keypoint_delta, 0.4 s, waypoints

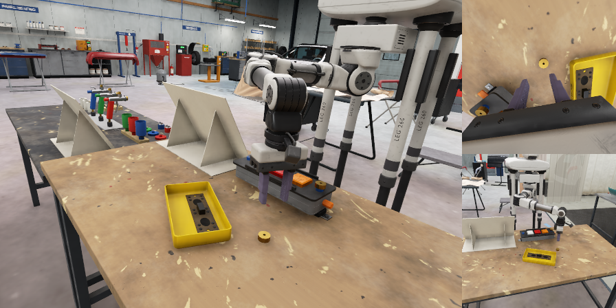R 113 298 535, 0 100 0, -95 1 -31, 42. Base. Camera 407, 2 36 93, 100 -6 0

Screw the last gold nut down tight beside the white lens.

R488560490498501500499500497 B500500500
